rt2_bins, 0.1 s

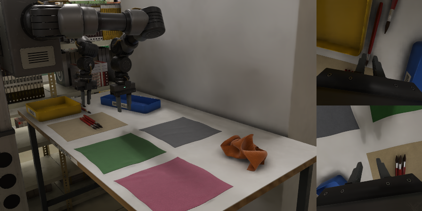R 422 -106 84, 0 0 -100, -100 1 0, 41. L 376 224 53, -10 0 -99, 99 -1 -10, 20. Base. Camera -282 -1322 514, 57 77 -29, 80 -60 -4

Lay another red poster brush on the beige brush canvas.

0 128 128 128 128 128 128 160 128 128 125 128 128 128 209 128 128 128
